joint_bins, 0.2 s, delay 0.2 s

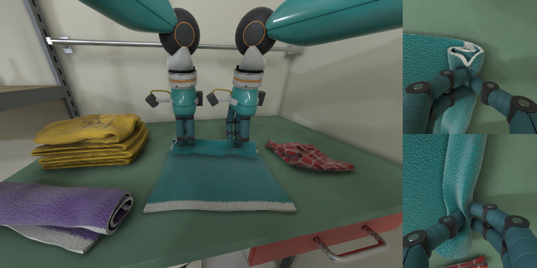R joints 88 43 -78 88 78 -76 60, 538 -94 903, 20 1 -98, 98 9 20, 2, tips 0 -13 145, 12 6 147, -12 6 148. L joints 107 33 -104 82 96 -60 -107, 539 39 902, 19 1 -98, 98 7 19, 1, tips 0 10 145, 12 -8 145, -12 -7 145. Torso joints 481. Base. Head 0 24. Camera 200 0 1070, 91 0 -41, 0 -100 0

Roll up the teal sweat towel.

125 135 125 153 100 131 153 0 128 128 128 128 128 128 128 128 128 136 129 118 153 95 133 168 0 128 128 128 128 128 128 128 128 128 128 128 128 128 128 128
